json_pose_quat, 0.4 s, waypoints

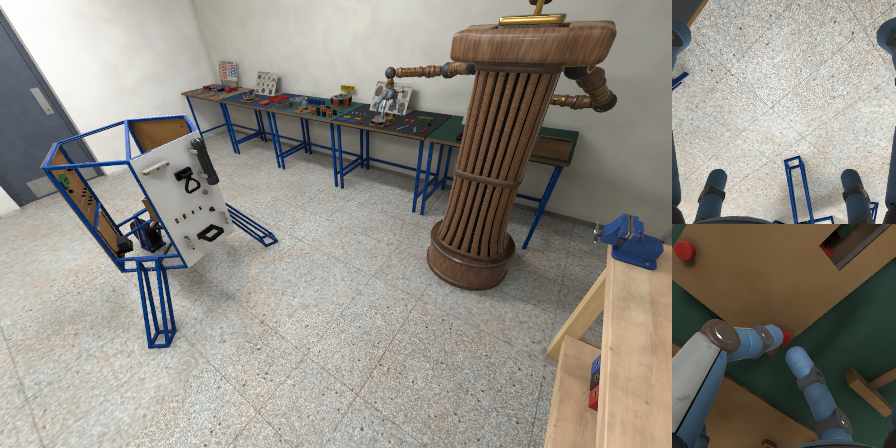R 533 -30 886, -1 0 -100, 100 -3 -1, 12, tips 0 -15 179, 143 0 160, 0 16 179, -144 0 159. L 249 868 1042, 0 0 -100, 0 -100 0, 195, tips 0 110 179, 110 0 179, 0 -110 179, -110 0 179. Base. Camera -1886 -206 1759, 62 50 -61, 58 -81 -7
{"right": {"position": [0.533, -0.030, 0.886], "rotation": [0.001, -0.718, -0.696, 0.004], "gripper": 0.012, "thumb": [0.000, -0.015, 0.179], "index": [0.143, 0.000, 0.160], "middle": [0.000, 0.016, 0.179], "ring": [-0.144, 0.000, 0.159]}, "left": {"position": [0.249, 0.868, 1.042], "rotation": [0.000, 1.000, 0.000, -0.001], "gripper": 0.195, "thumb": [0.000, 0.110, 0.179], "index": [0.110, 0.000, 0.179], "middle": [0.000, -0.110, 0.179], "ring": [-0.110, 0.000, 0.179]}, "base": [0.000, 0.000, 0.000]}

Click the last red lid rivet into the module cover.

{"right": {"position": [0.532, -0.031, 0.884], "rotation": [0.001, -0.718, -0.696, 0.003], "gripper": 0.000, "thumb": [0.000, -0.007, 0.179], "index": [0.146, 0.000, 0.158], "middle": [0.000, 0.009, 0.179], "ring": [-0.146, 0.000, 0.157]}}
